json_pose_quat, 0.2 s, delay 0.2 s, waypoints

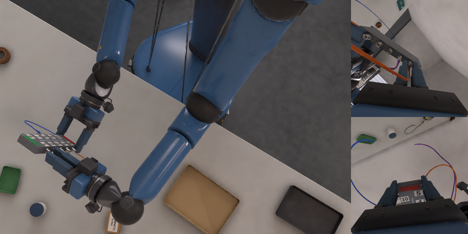R 589 -19 276, 97 14 -21, -10 98 19, 60. L 618 16 419, 10 -98 -18, 63 -8 78, 14. Base. Camera 461 270 1326, -11 -9 -99, -62 78 0
{"right": {"position": [0.589, -0.019, 0.276], "rotation": [0.621, 0.020, 0.776, 0.104], "gripper": 0.060}, "left": {"position": [0.618, 0.016, 0.419], "rotation": [0.615, 0.713, 0.286, -0.178], "gripper": 0.014}, "base": [0.000, 0.000, 0.000]}

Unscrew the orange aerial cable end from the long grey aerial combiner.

{"right": {"position": [0.588, -0.019, 0.276], "rotation": [0.623, 0.019, 0.775, 0.103], "gripper": 0.050}, "left": {"position": [0.617, 0.017, 0.418], "rotation": [0.629, 0.737, 0.218, -0.120], "gripper": 0.000}, "base": [-0.001, 0.000, 0.000]}
